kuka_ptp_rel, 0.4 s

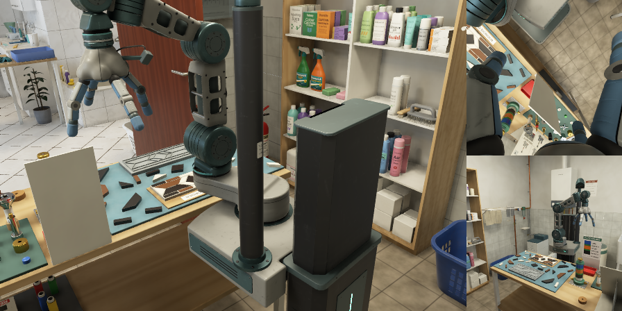R joints -14 -70 -9 80 0 108 -5, 246 297 1225, 0 0 -100, 1 100 0, 160, tips 0 -90 158, 124 0 138, 0 91 158, -124 0 138. Torso joints 586. Base. Camera -563 653 1510, 68 -60 -42, -67 -74 -3

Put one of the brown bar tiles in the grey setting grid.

PTP_REL {A1 4.86, A2 -2.61, A3 -6.91, A4 12.13, A5 -0.35, A6 -5.11, A7 8.91}
GRIP(124.2)
SET_thumb({thumb_x 0.0, thumb_y 11.3, thumb_z 0.1})
SET_middle({middle_x 0.0, middle_y -10.5, middle_z 0.2})
